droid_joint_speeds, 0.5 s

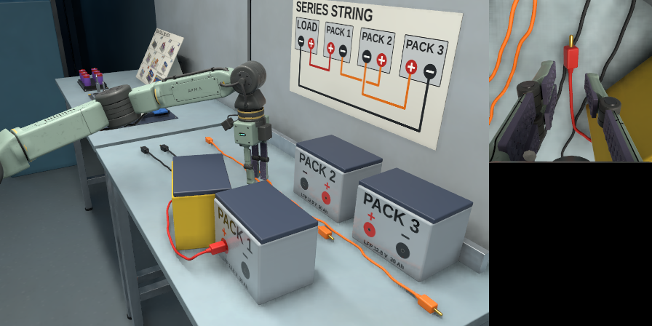R joints -21 101 79 63 -95 -100 13, 856 -132 100, 5 -6 -100, -83 -56 0, 30. Torso joints 618. Base. Camera 469 -1013 577, 34 84 -42, 93 -38 0

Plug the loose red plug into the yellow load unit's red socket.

[-0.21, -0.16, -0.06, 0.31, 0.05, 0.20, -0.04, 0.75, 0.000, 0.000, 0.000, 0.000]
